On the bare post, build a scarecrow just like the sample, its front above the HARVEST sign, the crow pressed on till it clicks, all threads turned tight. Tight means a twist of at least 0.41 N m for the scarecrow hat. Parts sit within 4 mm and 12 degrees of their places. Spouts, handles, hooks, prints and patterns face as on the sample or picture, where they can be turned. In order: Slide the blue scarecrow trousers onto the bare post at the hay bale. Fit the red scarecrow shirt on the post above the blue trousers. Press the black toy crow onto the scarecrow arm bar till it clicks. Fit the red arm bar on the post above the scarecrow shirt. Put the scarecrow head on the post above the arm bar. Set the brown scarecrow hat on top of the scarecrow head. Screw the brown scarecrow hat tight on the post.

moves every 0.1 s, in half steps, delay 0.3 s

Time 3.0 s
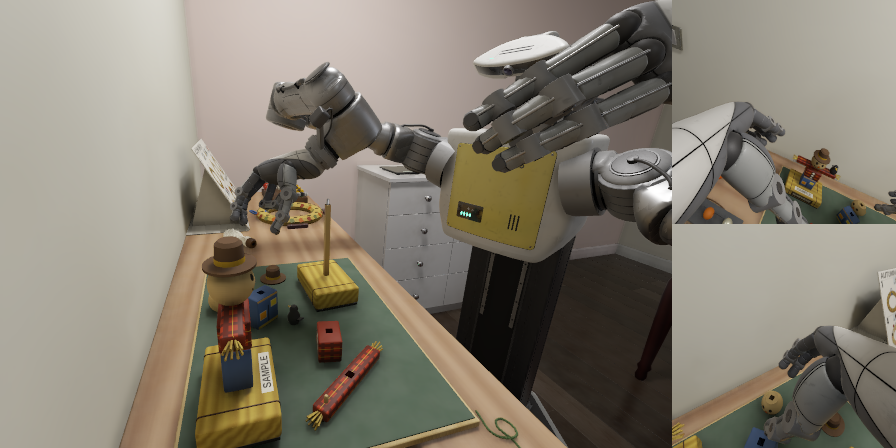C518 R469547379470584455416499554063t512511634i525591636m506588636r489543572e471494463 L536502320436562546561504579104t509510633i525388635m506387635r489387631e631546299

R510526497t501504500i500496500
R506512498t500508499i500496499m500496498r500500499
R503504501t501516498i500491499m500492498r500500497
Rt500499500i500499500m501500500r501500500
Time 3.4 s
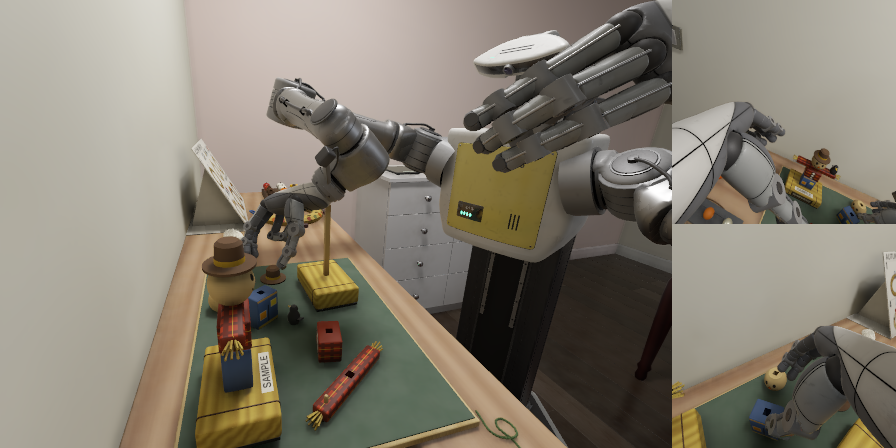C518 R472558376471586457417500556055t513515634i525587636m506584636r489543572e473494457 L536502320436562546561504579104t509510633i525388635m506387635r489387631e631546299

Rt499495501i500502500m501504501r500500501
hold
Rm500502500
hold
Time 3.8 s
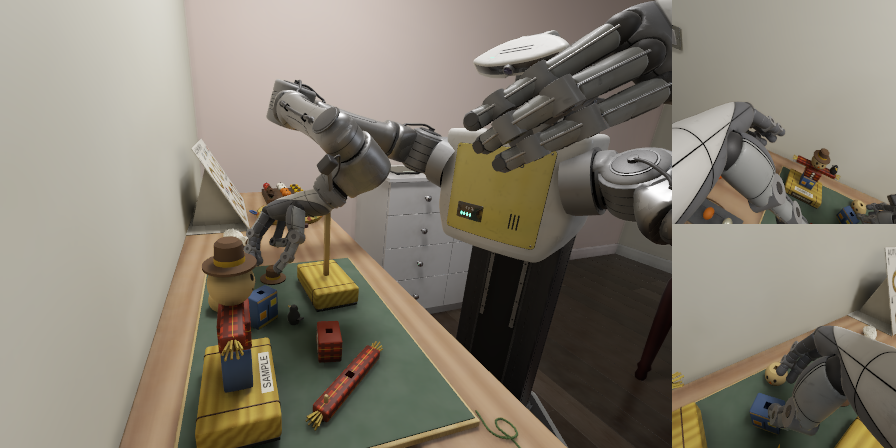C518 R473560375471586457417500555037t515526633i525580635m506579634r489543570e473495456 L536502320436562546561504579104t509510633i525388635m506387635r489387631e631546299

R501496504500502500500
hold
R501498504
hold
hold
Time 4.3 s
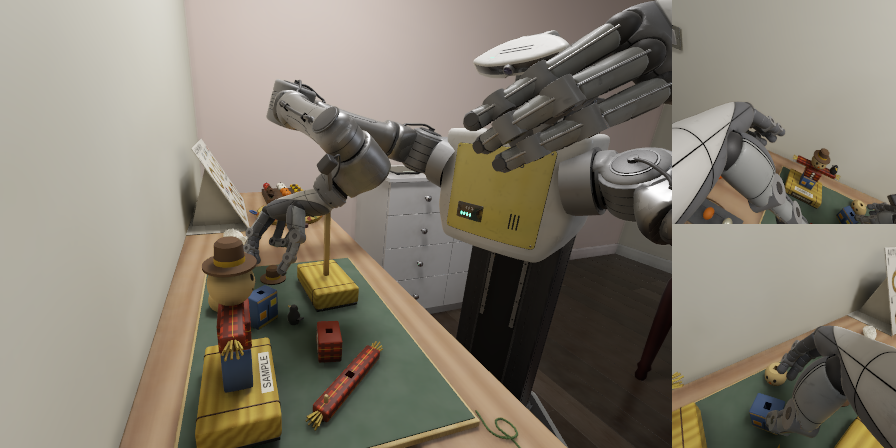C518 R473560375471586457417500556050t513518634i525584635m507584635r489543571e473495456 L536502320436562546561504579104t509510633i525388635m506387635r489387631e631546299

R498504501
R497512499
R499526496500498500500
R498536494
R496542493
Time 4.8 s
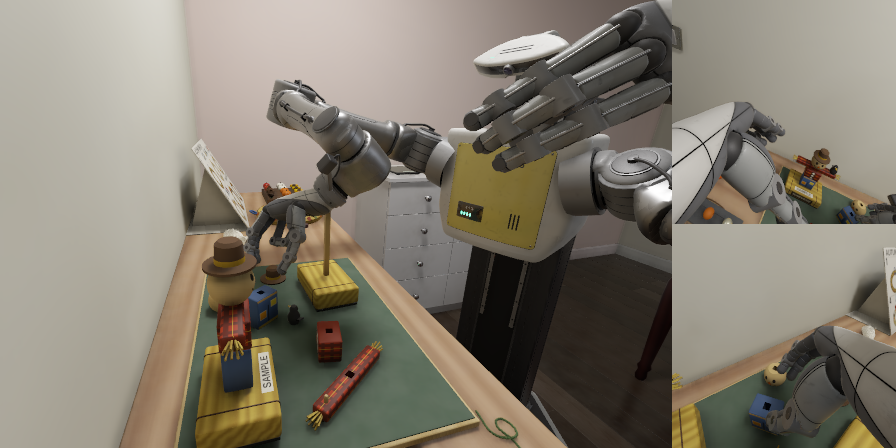C518 R472561375471586457417500556050t513518634i525584635m507584635r489543571e473495455 L536502320436562546561504579104t509510633i525388635m506387635r489387631e631546299

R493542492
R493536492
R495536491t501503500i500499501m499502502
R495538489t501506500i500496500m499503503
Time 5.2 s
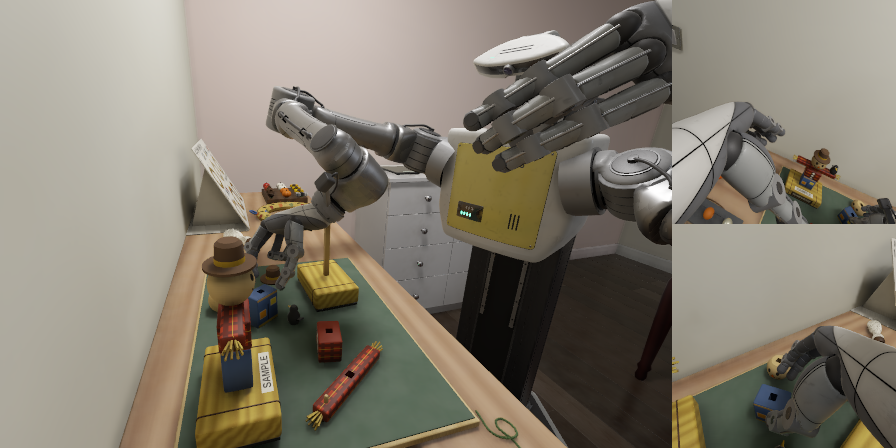C518 R472569374471586457417500555050t513518634i525584635m507584635r489543571e473500453 L536502320436562546561504579104t509510633i525388635m506387635r489387631e631546299

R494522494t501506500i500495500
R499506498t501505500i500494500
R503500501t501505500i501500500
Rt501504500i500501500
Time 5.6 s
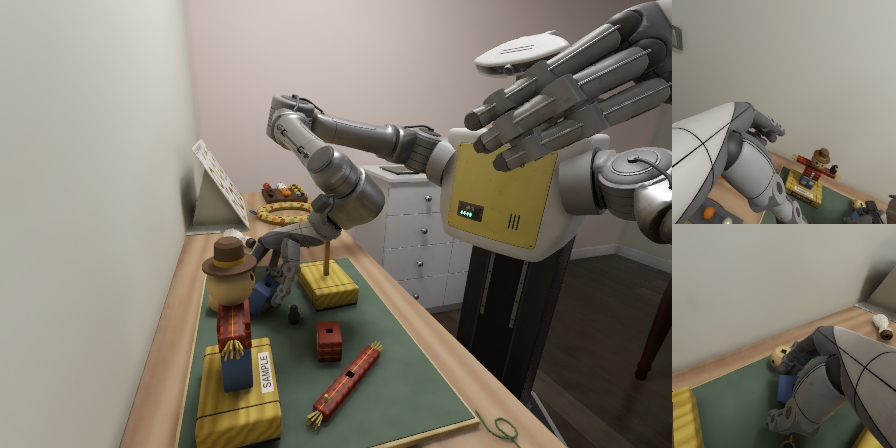C518 R470574372471586458417499556049t514520634i525582636m507587635r489544571e473503451 L536502320436562546561504579104t509510633i525388635m506387635r489387631e631546300

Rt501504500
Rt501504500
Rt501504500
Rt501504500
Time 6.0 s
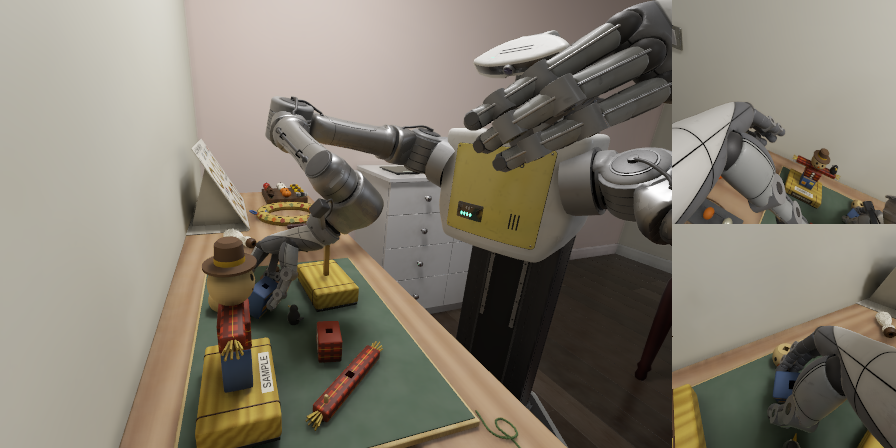C518 R470575371471586457417500555041t515527634i526581636m507587636r489543571e473504450 L536502320436562546561504579104t509510633i525388635m506387635r489387631e631546299

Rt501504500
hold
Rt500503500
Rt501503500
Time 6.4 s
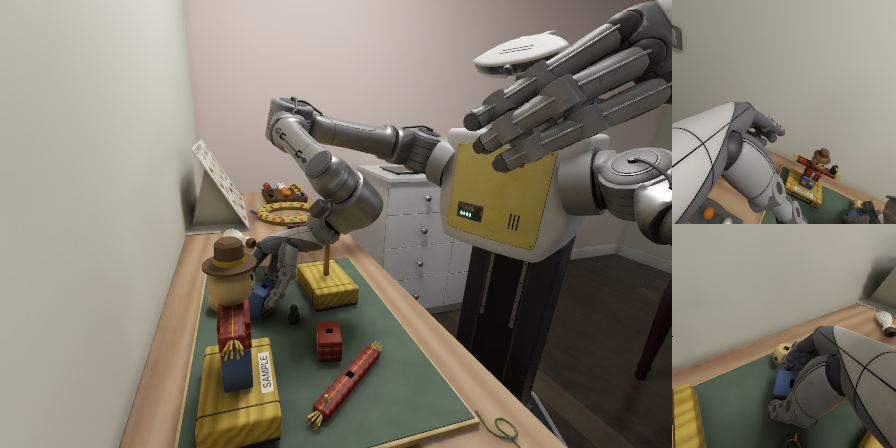C518 R470575371471586457417500555036t515532634i526581636m507586636r489543571e473504450 L536502320436562546561504579104t509510633i525388635m506387635r489387631e631546299

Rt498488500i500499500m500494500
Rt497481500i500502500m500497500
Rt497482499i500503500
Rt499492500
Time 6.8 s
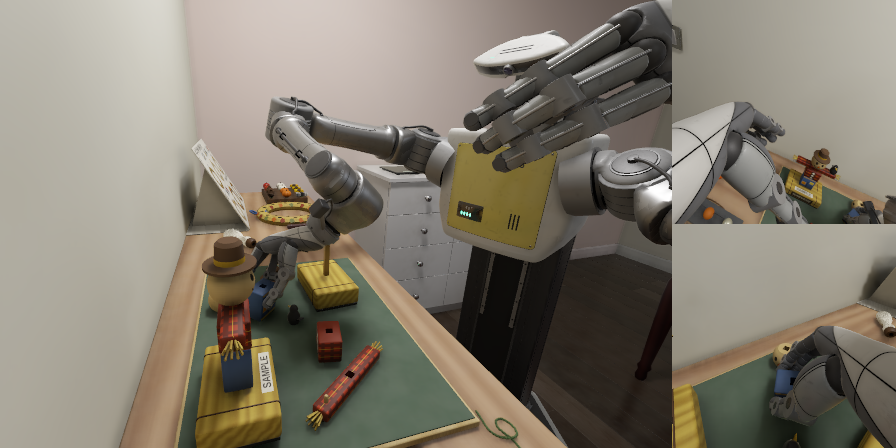C518 R470575371471586457417500555034t516534634i526581636m507586636r489543571e473504450 L536502320436562546561504579104t509510633i525388635m506387635r489387631e631546299

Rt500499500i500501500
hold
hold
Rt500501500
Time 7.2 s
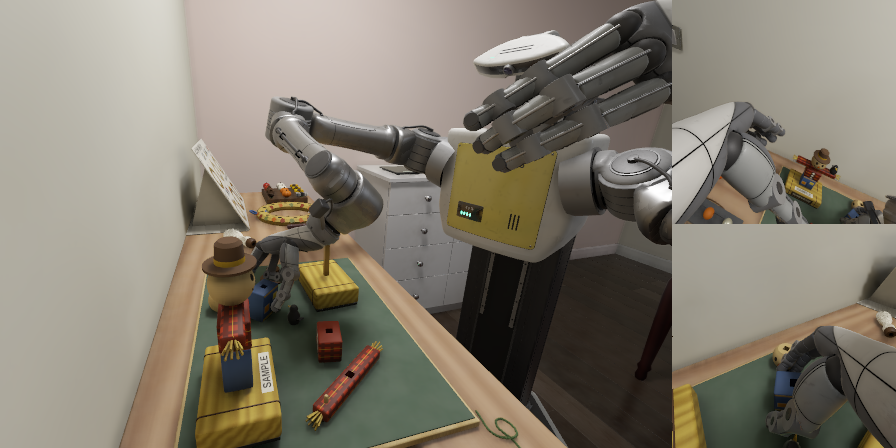C518 R470575371471586457417500555052t513516634i526584636m507584636r489543571e473504451 L536502320436562546561504579104t509510633i525388635m506387635r489387631e631546299

R501494502
R501488502
R499478503
R498466501
R494456494
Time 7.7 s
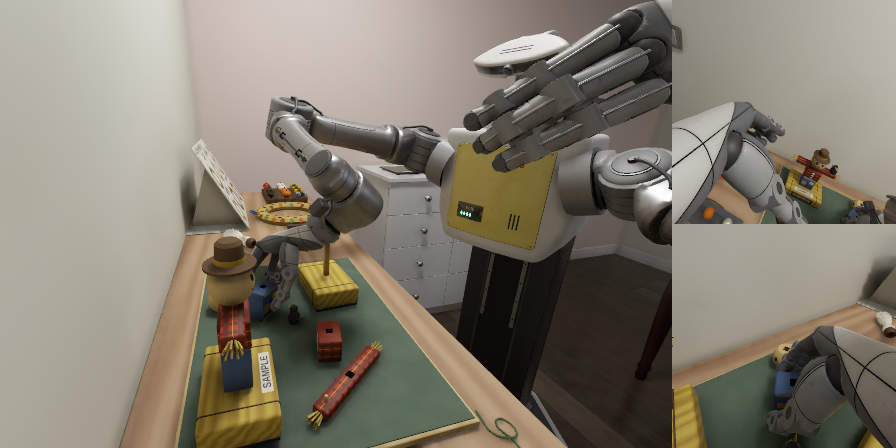C518 R470575371471586457417500555050t513518634i526584636m507584636r489543571e473504451 L536502320436562546561504579104t509510633i525388635m506387635r489387631e631546299

R484448482500498500500
R478440482500490500500
R477434493500480500500
R485432519500472500500
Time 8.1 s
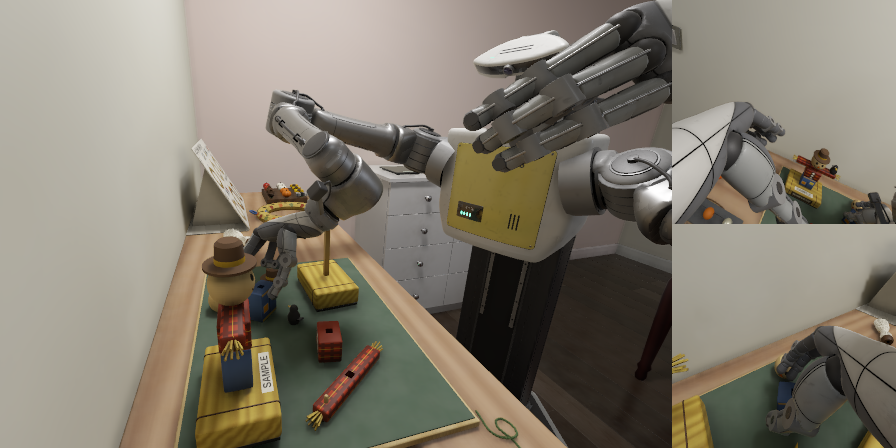C518 R468566369472586457416500555050t513518634i526584636m507583636r489543571e473499452 L536502320436562546561504579104t509510633i525388635m506387635r489387631e631546299

R500430548498468501500
R503450564498468501500
R492480563500470500500
R480510550499474498500
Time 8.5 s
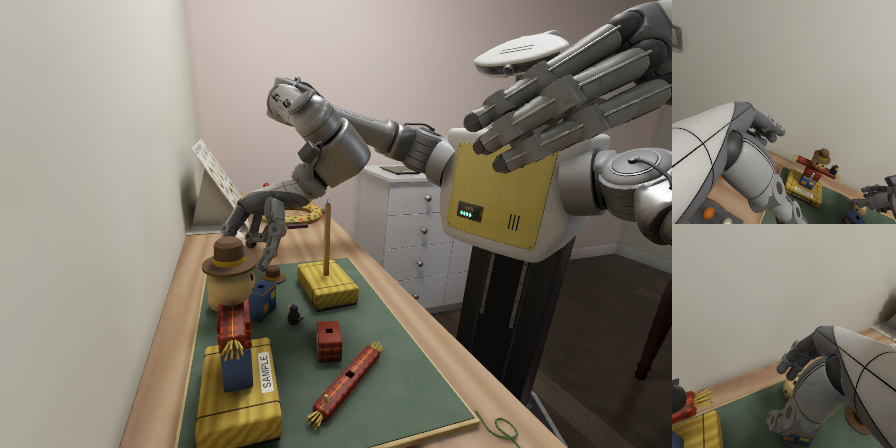C518 R466552372480586453408500539050t513518634i526584636m507583636r489543571e472491465 L536502320436562546561504579104t509510633i525388635m506387635r489387631e631546299

R475526533499480498500
R476530518500488500500
R484522509500494500500
R494510506
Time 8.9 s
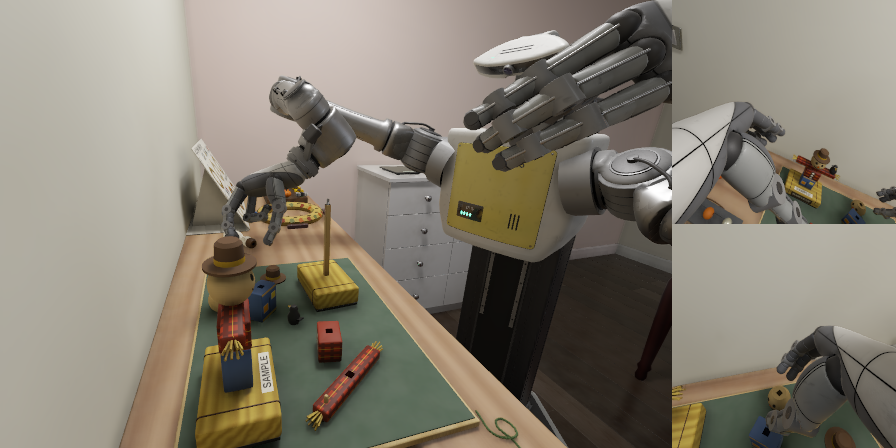C518 R463552382490586449402500520050t513518634i526584636m507583636r489543571e470491483 L536502321436562546561504579104t509510633i525388635m506387635r489387631e631546299

R499502503
R501498502
hold
R501498502
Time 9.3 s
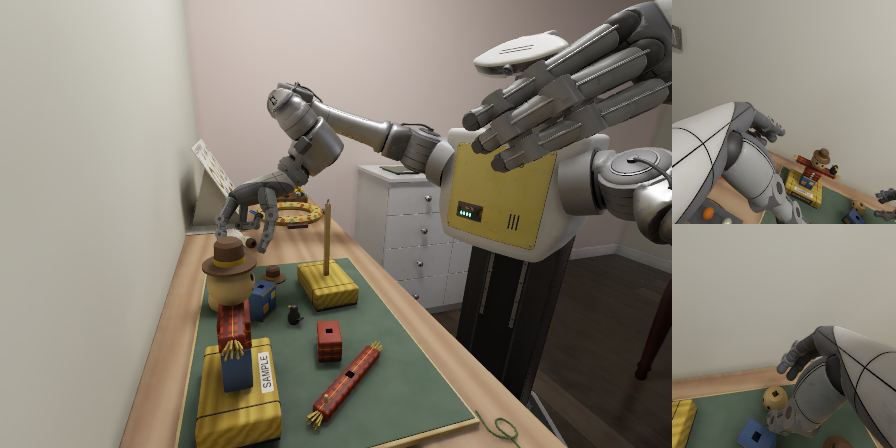C518 R460555383491586449402500517050t513518634i526584636m507583636r489543571e470493486 L536502321436562546561504579104t509510633i525388635m506387635r489387631e631546299

B501501496
B503505484
B507509467
B511513452
B514517441
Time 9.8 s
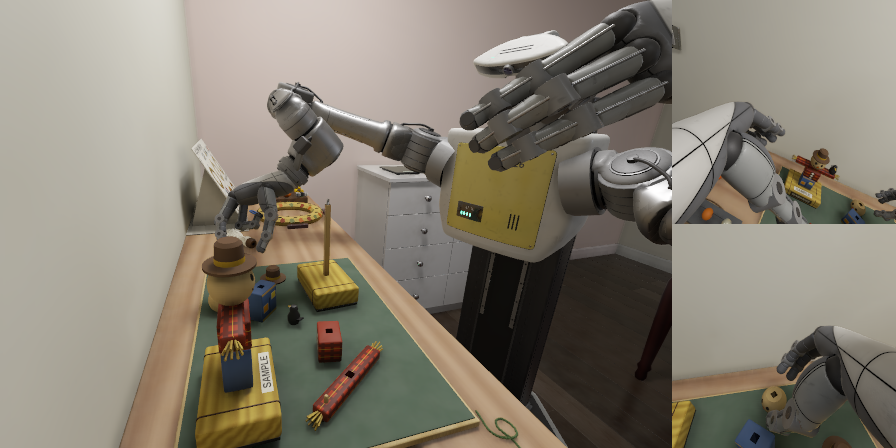C518 R459555385490586449402500519050t513518634i526584636m507583636r489543571e470493488 L534502321437562547562504578104t509510633i525388635m506387635r489387631e629546298

B515519434
B515519432
B514517436
B512515445
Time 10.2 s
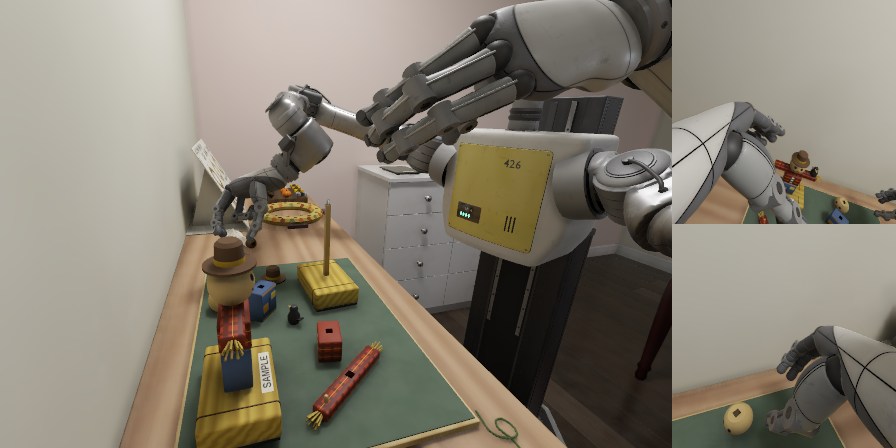C518 R450555403482586452406500535050t513518634i526584636m507583636r489543571e478493503 L513502328446562557574504567104t509510633i525388635m506387635r489387631e603546290

B510512457
B506507473
hold
hold
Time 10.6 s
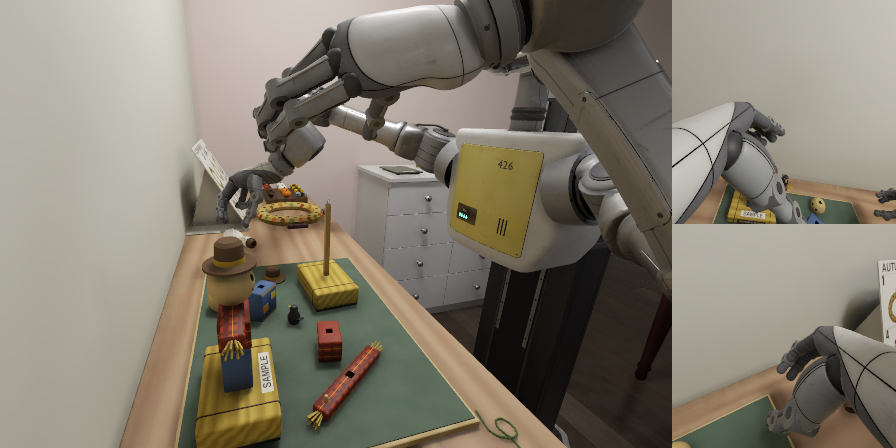C518 R444555422475586455413500549050t513518634i526584636m507583636r489543571e486493514 L495502337455562564584504555104t509510633i525388635m506387635r489387631e581546286

hold
hold
hold
R498498507
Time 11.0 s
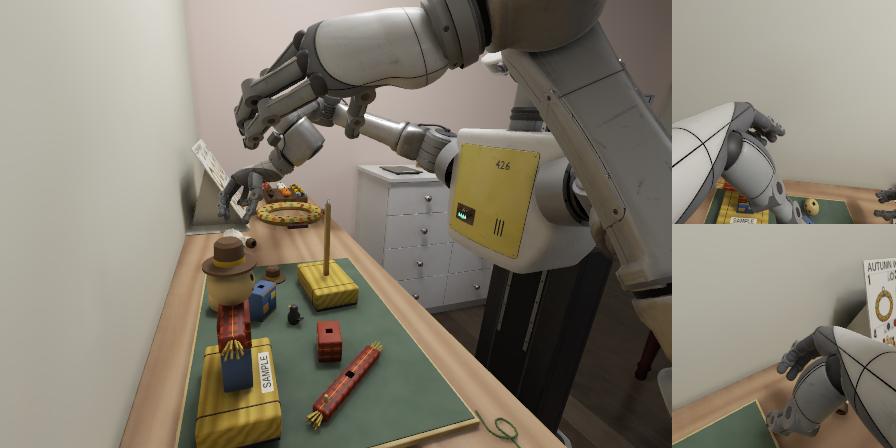C518 R444555426473586456415500552050t513518634i526584636m507583636r489543571e489493518 L492502340457562566585504552104t509510633i525388635m506387635r489387631e573546286

R497498518
R494498533
R489498545
R485498553
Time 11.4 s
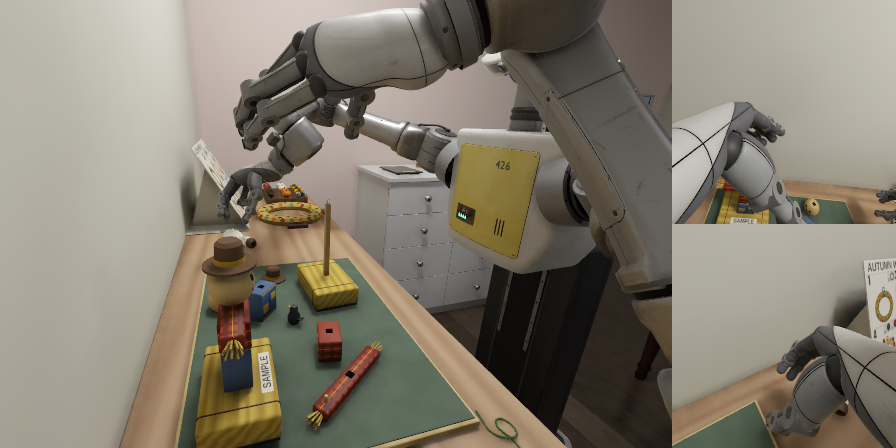C518 R443555427473586456414500552050t513518634i526584636m507583636r489543571e490493520 L492502340457562566585504552104t509510633i525388635m506387635r489387631e573546286

R486498550
R490498536 L503498501
R494498523
hold
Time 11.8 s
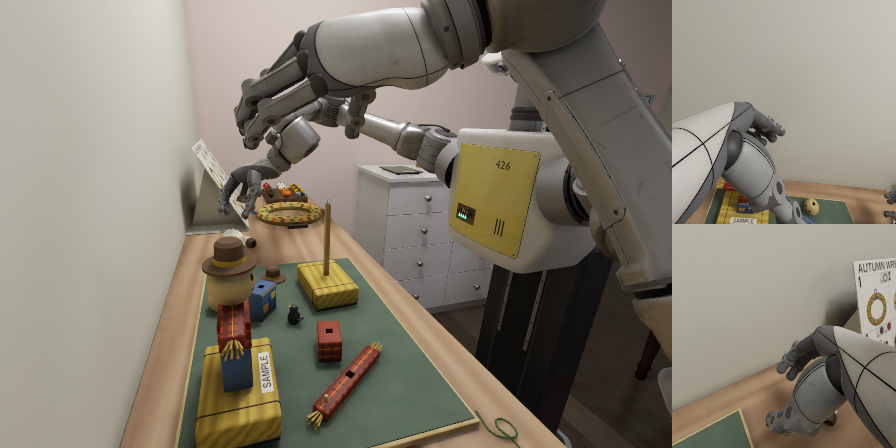C518 R440555436473586456415500552050t513518634i526584636m507583636r489543571e493494526 L492502340457562566585504552104t509510633i525388635m506387635r489387631e573546286

hold
hold
R501498502
hold
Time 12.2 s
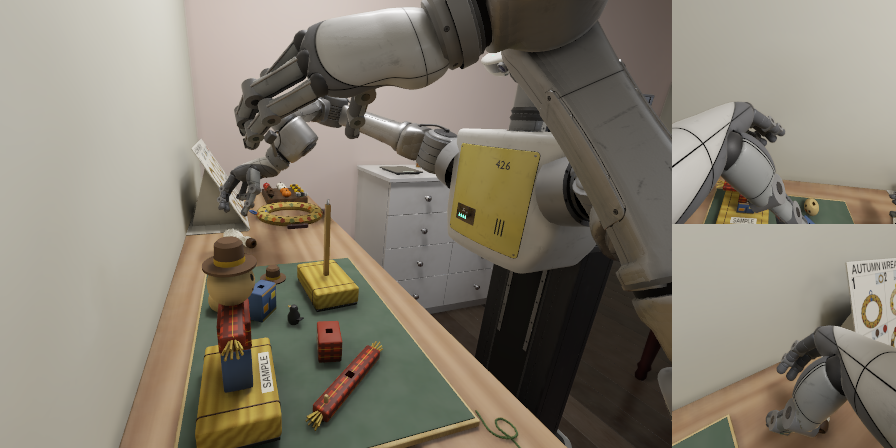C518 R439555440473586456414500552050t513518634i526584636m507583636r489543571e496494531 L492502340457562566585504552104t509510633i525388635m506387635r489387631e573546286

R503498501 L501496502499500503500
L496488501495500506500
L489480504491500513500e492492502
L482468503487502519500e494488500
L476458505481502527500e492484500
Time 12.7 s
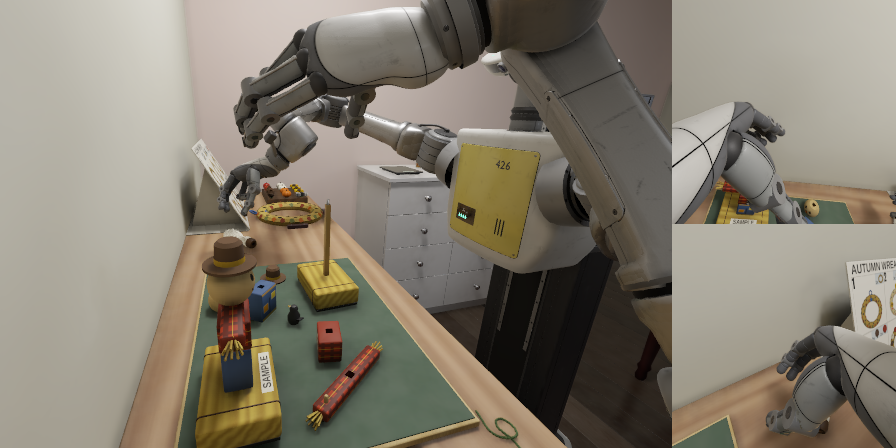C518 R439555440473586456415500552050t513518634i526584636m507583636r489543571e496494531 L491501340456562565585506552104t509510633i525388635m506387635r489387631e573546286

L473448508475502533500e488480502
L472438511468502539500e486476502
L471428515462502545500e486470502
L474418523453502552500e486466502
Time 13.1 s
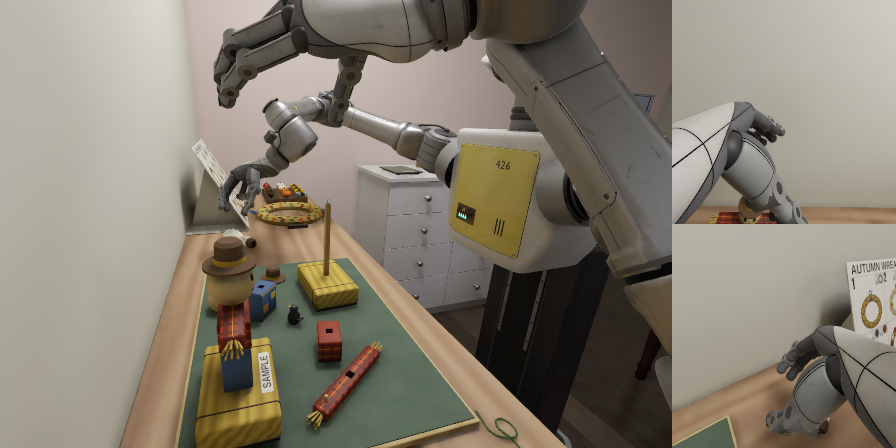C518 R439555440473586456415500552050t513518634i526584636m507583636r489543571e496494531 L485493341446562557583529548104t509510633i525388635m506387635r489387631e571541286

L480410529445502559500e488466502
L487406540436502564500e490462501
L496406554426500567500e485460505
L506410567415500570500e487456504
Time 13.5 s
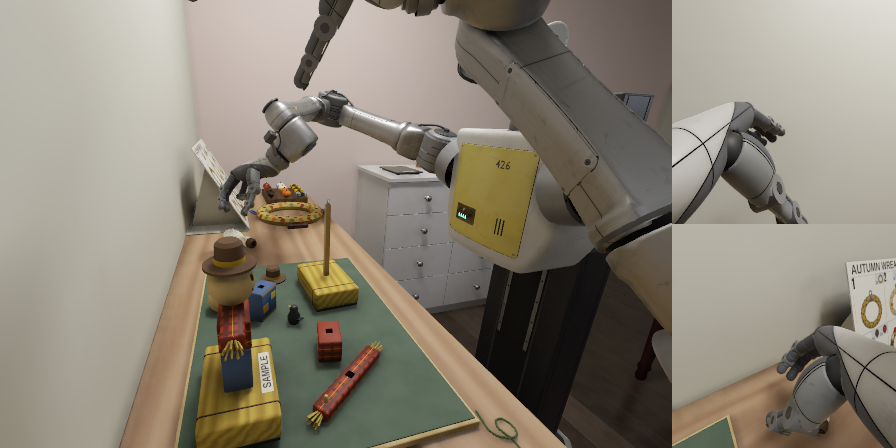C518 R439555440473586456415500552050t513518634i526584636m507583636r489543571e496494531 L479476344425555537565570529104t509510633i525388635m506387635r489387631e569533286

L518420585405500573500e489456505
L528436598398498576500e492456502
L535458615390498578500e492452507
L541488626382498578500e494450508
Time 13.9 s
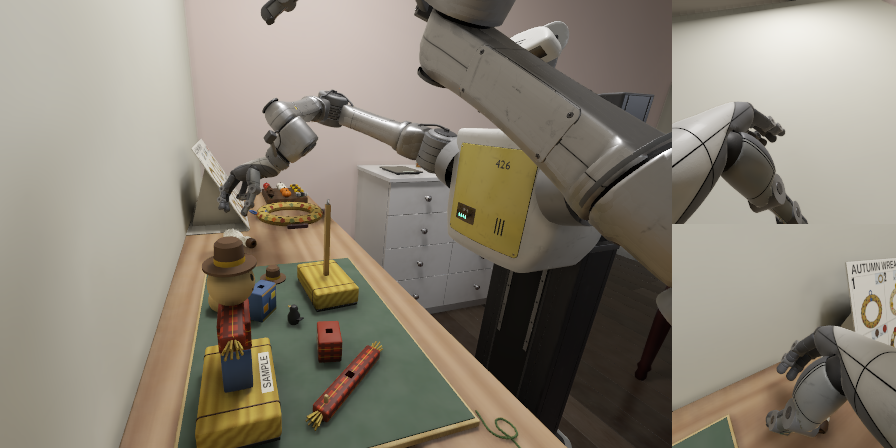C518 R439555440473586456415500552050t513518634i526584636m507583636r489543571e496494531 L477458354406532514529594484104t509510633i525388635m506387635r489387631e567525286

L541524632374498579500e498448507
L541560632366500581500e500444508
L537594627358502582500
L531626614348506583500
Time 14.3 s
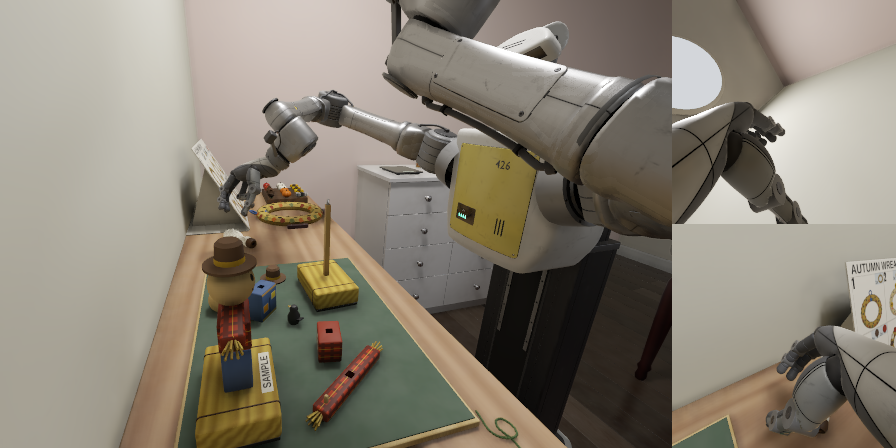C518 R439555440473586456415500552050t513518634i526584636m507583636r489543571e496494531 L485451382403475507483542411104t509510633i525388635m506387635r489387631e566510287

L525636588346512579500
L519622555359514571500
L517598526374516560500e513402534
L511574503388514549500e520402538
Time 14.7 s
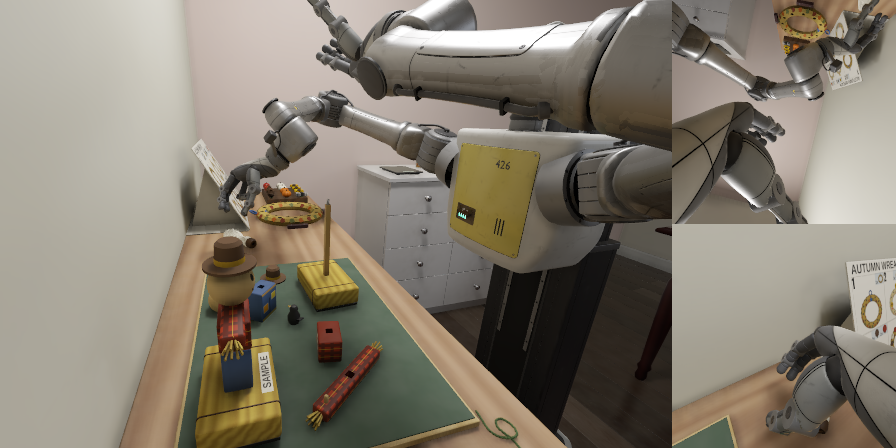C518 R439555440473586456415500552050t513518634i526584636m507583636r489543571e496494531 L493474408430453554490432428104t509510633i525388635m506387635r489387631e568494290

L507556483396514543500e524408538
L501544464402512536500e528414537
L497532449408510533500e533420538
L495520437413506529500e535428537
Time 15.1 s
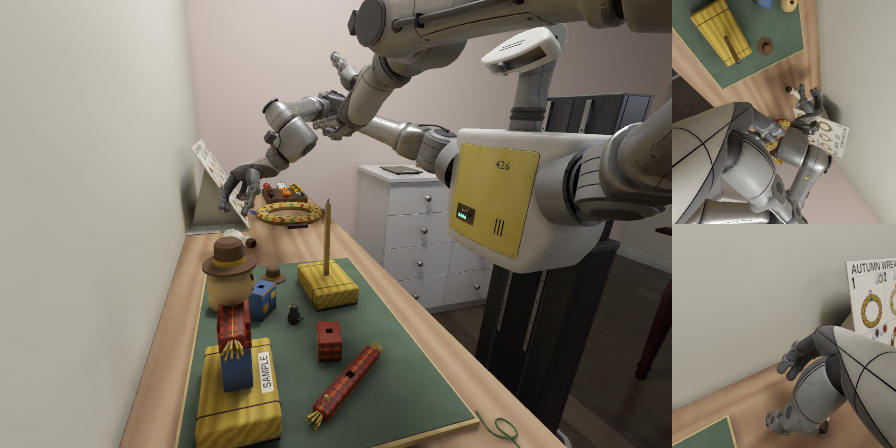C518 R439555440473586456415500552050t513518634i526584636m507583636r489543571e496494531 L495494411451491587523403503104t509510633i525388635m506387635r489387631e572474297

L495506428417504524500e538434536
L495494422422502520500e538440534
L496486420428498516500e539448532
L499478423435496514500e537454531
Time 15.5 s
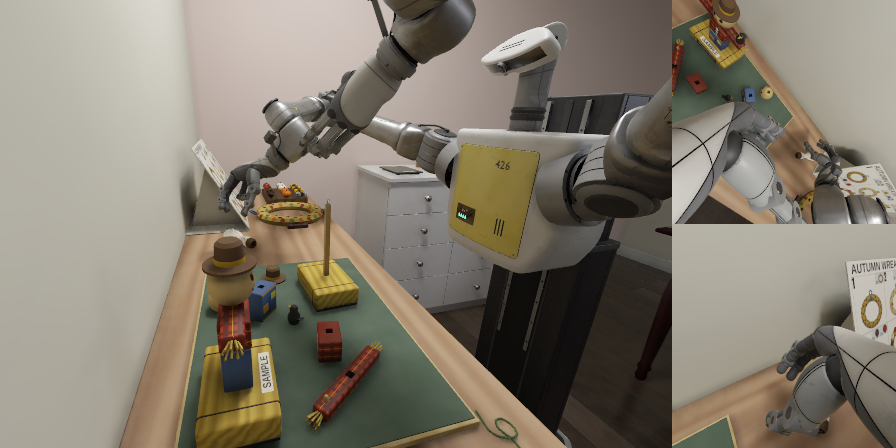C518 R439555440473586456414500552050t513518634i526584636m507583636r489543571e496494531 L494501397453537580544431558104t509510633i525388635m506387635r489387631e581459304

L503474428443496511500e535462527
L505470434450494509500e532468523
L506470439459492504500e527474521
L508472451468494504500e522478516
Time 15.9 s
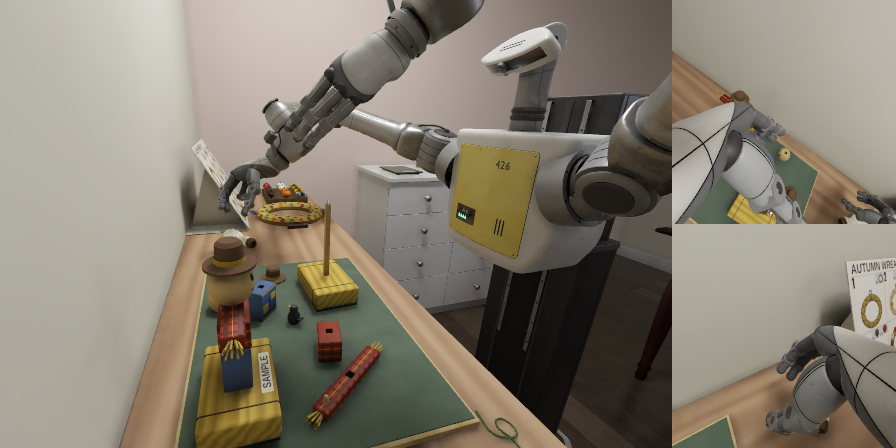C518 R439555440473586456414500552050t513518634i526584636m507583636r489543571e496494531 L493498379447565554549471582104t509510633i525388635m506387635r489387631e590449310

L509478462474494504500e517484514
L508484472482496501500e510488512
L505488484488496502500
hold
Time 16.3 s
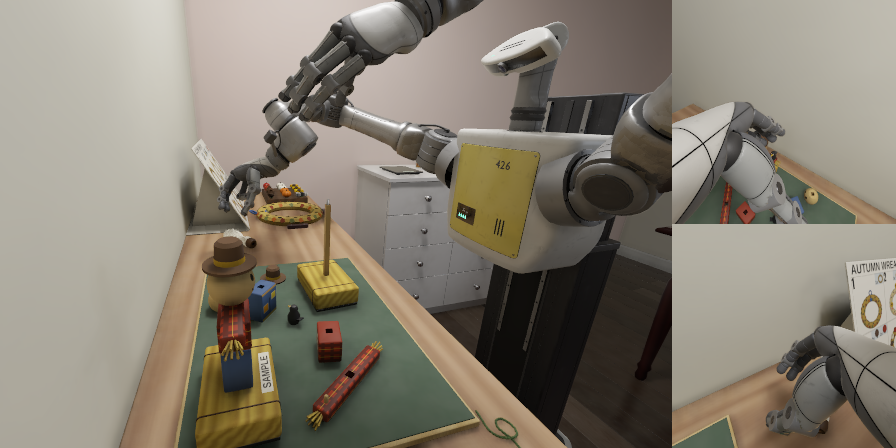C518 R439555440473586456415500552050t513518634i526584636m507583636r489543571e496494531 L494493368443575535546493588104t509510633i525388635m506387635r489387631e595446312

hold
hold
hold
L504498499
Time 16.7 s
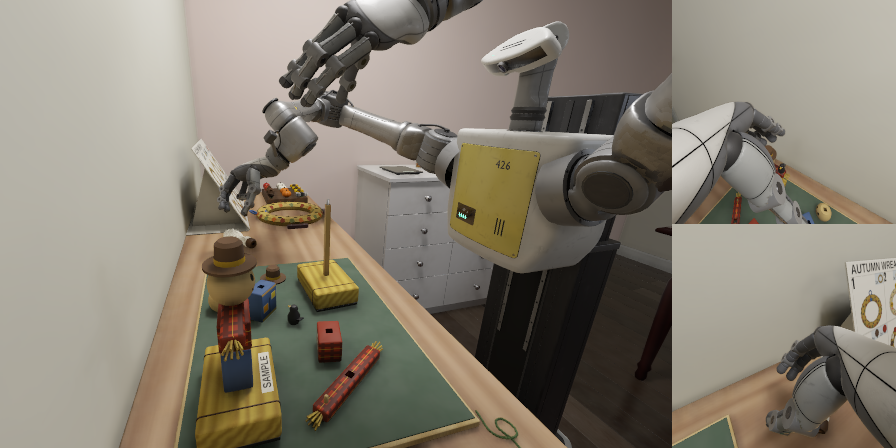C518 R439555440473586456415500552050t513518634i526584636m507583636r489543571e496494531 L494492364442576528544500590104t509510633i525388635m506387635r489387631e597444314

L506498500
hold
hold
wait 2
Lr500504501
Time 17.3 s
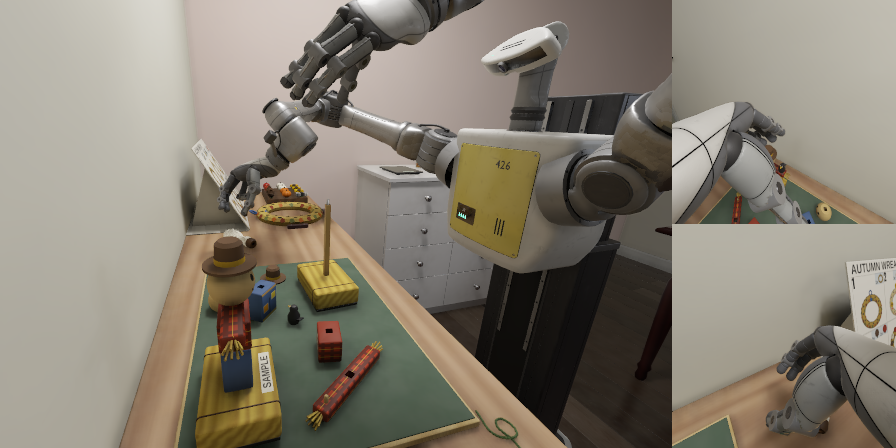C518 R439555440473586456415500552050t513518634i526584636m507583636r489543571e496494531 L495492364442576528544500590104t509510633i525388635m506387635r489387631e597444314

Lr499525499
Li501500500r499561478
Lr500563450
Lr502540444
Lr502511462
Lr501499487
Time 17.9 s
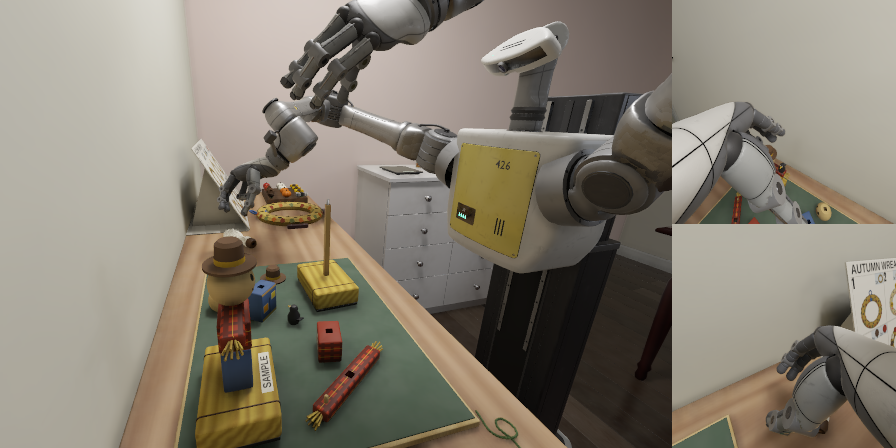C518 R439555440473586456415500552050t513518634i526584636m507583636r489543571e496494531 L495492364442576529544500590104t509510633i525388635m506387635r487433622e597444314

Lr500499496
R501498502 Lt500499500i500501500m500502500
R499498509 L501504502499496498500
R497498518 L497512505499490498500t500497501i500503501m500502500
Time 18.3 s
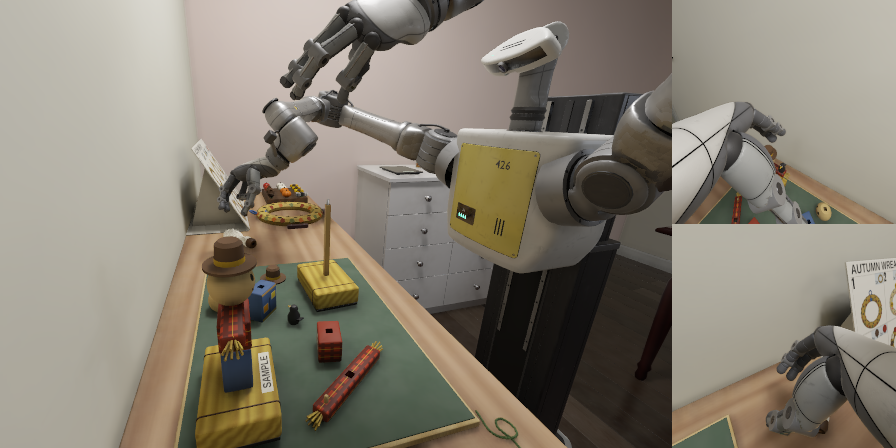C518 R439555440473586456415500552050t513518634i526584636m507583636r489543571e496494531 L495492364442576529544500590104t509510633i526388635m506387635r489456573e597444314

R492498534 L492524509499482496500i500502500m500502500
R487498546 L489536512496474495500t501496500i500504500m500502500
R484498551 L486544515496468493500t500498500i500501500m500501500
R488498548 L484550517498464492500t500488502i500505502m500506501r500500498
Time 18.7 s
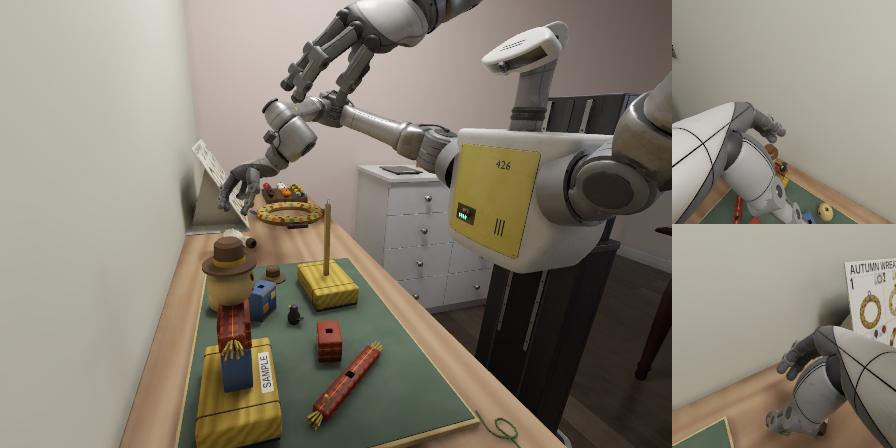C518 R438555442473586456415500552050t513518634i526584636m507583636r489543571e498494534 L494494365442577526540500592103t509508633i526389635m506389635r489456572e594442317

R492498534 L484552515500462492500t500499500i500503500m500502500r500501500
R497498518 L483552514500462492500t500498500m500505500e426494577
R500498506 L483550512500464492500t500501499m500504500r500500501
L483550514500464494500t500499499i500502499m500505500
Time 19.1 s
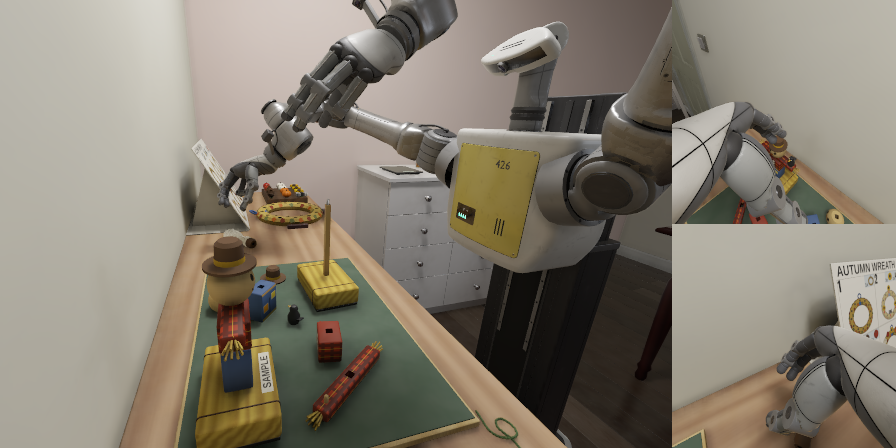C518 R435555452473586456414500552050t513518634i526584636m507583636r489543571e502495540 L491502367441580512520500598096t510504634i526392636m506392635r489456571e583438328

L483552514500462494500t500498500i500505500m500504500
L483552514500462492500t501497500i500505500m500504500
L483552512501464491500t501496500i500504500m500504500
L483552512504464492500i500505500m500505500
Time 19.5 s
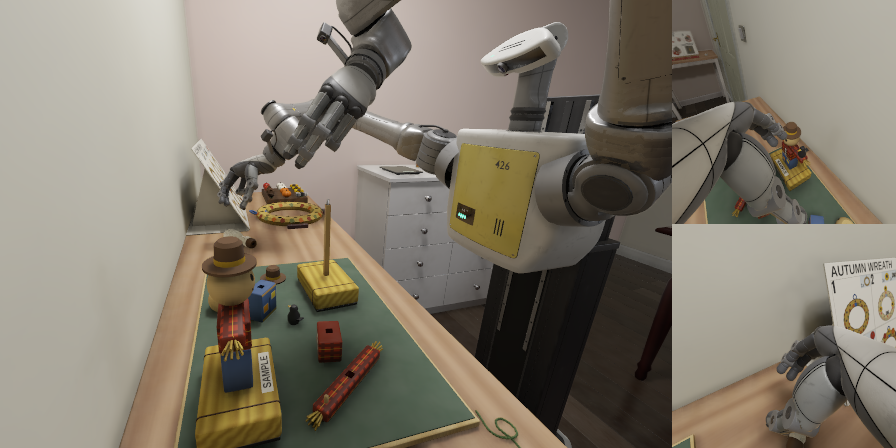C518 R434555454473586456414500552050t513518634i526584636m507583636r489543571e503495542 L487514369445583496492500600088t510501634i526396635m506398636r489457572e568438343

L483550512505464494500t501497500
L483550512503464495500t501496500i500505500m501504500e436546545
L481552512504464492500e438550542
L481552514505464494500t501496500i500504500m500505500e439558533
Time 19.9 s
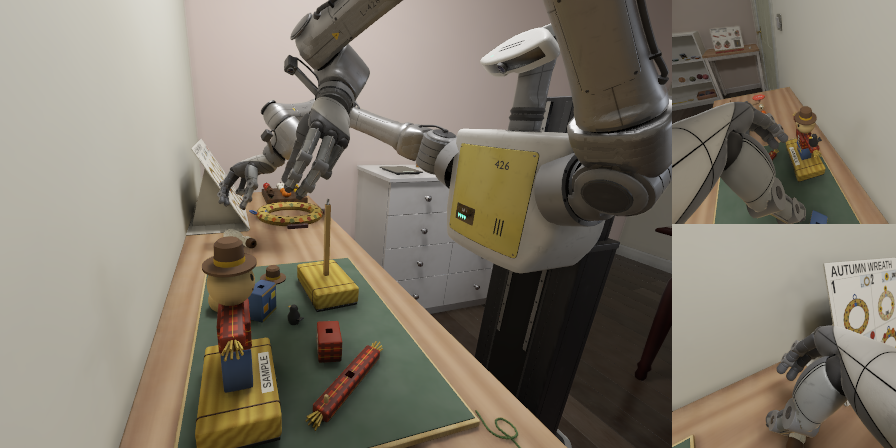C518 R434555454473586456415500552050t513518634i526584636m507583636r489543571e503495541 L482527372455587481461500592077t511496634i525403635m506403636r489456572e550447356

L482552510505464494500t501496500e443562526
L482550510506464494500t501496500i500504500m500505500
L482550510507464496500t501496500
L482552510505464496500t501496500i500505500m500504500
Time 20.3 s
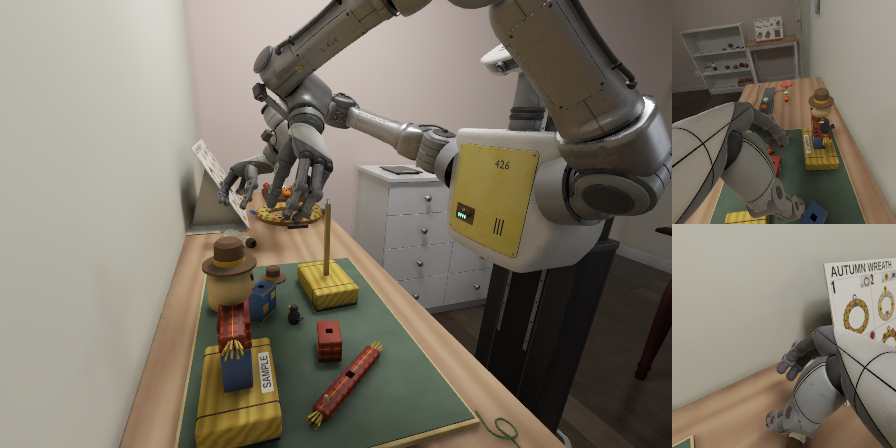C518 R434555455473586456415500552050t513518634i526584636m507583636r489543571e503495541 L478538375465590472438500578068t512492634i525408635m507408636r489456572e537458363

L480552510507464496500t501496500
L482550510508464498500t501496500i500505500m500504500
L485544507506468498500t501496500i500503500
L489536505506474498500t500493500i500503500m500504499r500500499
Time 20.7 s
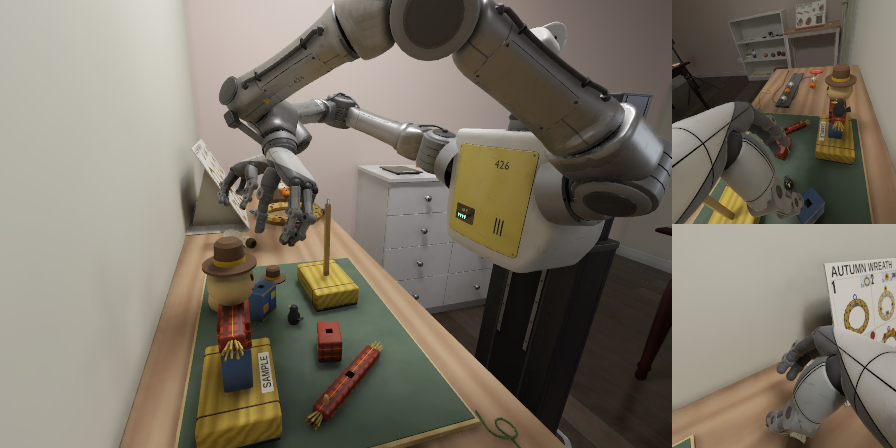C518 R434555454473586456415500552050t513518634i526584636m507583636r489543571e503495541 L475548377476592468421501561060t512488634i525412635m507412636r489456572e530468366

L493524504504482499500t500501500i501500500m500501500
L497514503503490501500t500499500i500499500
Li500499500
Lr500500501
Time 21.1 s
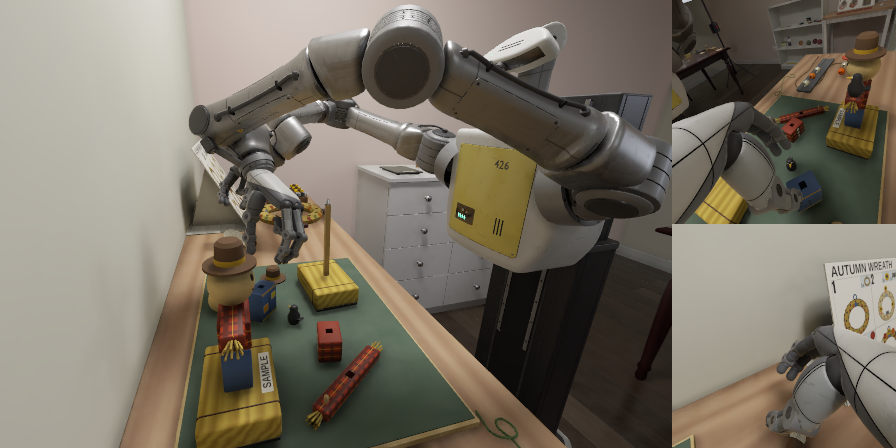C518 R434555454473586456415500552050t513518634i526584636m507583636r489543571e503495542 L471558379487594468408500540050t513483634i525416635m507416635r489456571e523482368

Li500501500
hold
hold
hold
